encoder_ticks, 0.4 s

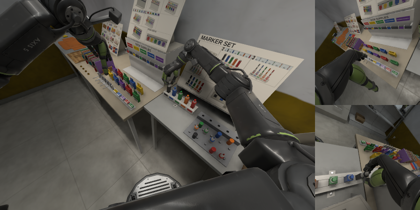R joints 81 26 -64 39 104 -89 -75, 614 -208 114, 0 0 -100, 5 100 0, 16, tips 15 30 125, 24 62 125, 7 61 126, -10 40 66, -22 40 59. L joints 100 28 -70 91 -114 96 -123, 555 99 300, 0 0 -100, -100 0 0, 96, tips 15 12 123, 21 -106 124, 4 -106 125, -13 -107 122, -28 -104 102. Torso joints 378. Base. Camera 101 -16 523, 64 -14 -76, -21 -98 0
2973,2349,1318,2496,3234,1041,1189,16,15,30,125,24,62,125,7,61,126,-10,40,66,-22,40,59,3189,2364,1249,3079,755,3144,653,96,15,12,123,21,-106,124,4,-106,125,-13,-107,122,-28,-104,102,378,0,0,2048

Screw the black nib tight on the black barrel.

2974,2348,1317,2494,3233,1041,1189,0,16,41,122,23,58,125,6,56,124,-10,40,64,-21,40,58,3189,2364,1249,3079,755,3144,653,96,15,12,123,21,-106,124,4,-106,125,-13,-107,122,-28,-104,102,378,0,0,2048
